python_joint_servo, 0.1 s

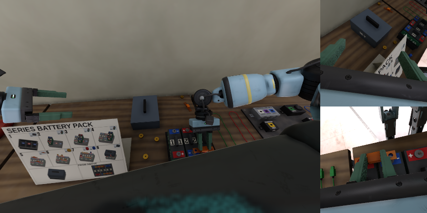R joints 112 51 -124 117 -55 81 -120, 247 -238 160, -69 9 -72, 12 99 0, 27. L joints 48 68 -19 118 -74 64 -29, 446 259 335, 36 -74 -57, -90 -43 -1, 110. Torso joints 493. Base. Camera 122 -17 614, 64 -14 -75, -22 -98 0
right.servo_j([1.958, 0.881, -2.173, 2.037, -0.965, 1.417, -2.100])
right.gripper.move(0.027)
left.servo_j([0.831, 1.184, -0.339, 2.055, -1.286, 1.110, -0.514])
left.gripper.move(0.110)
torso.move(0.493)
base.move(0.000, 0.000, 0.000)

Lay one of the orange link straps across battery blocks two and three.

right.servo_j([1.945, 0.878, -2.174, 2.026, -0.971, 1.412, -2.106])
right.gripper.move(0.000)
left.servo_j([0.831, 1.183, -0.340, 2.055, -1.287, 1.110, -0.514])
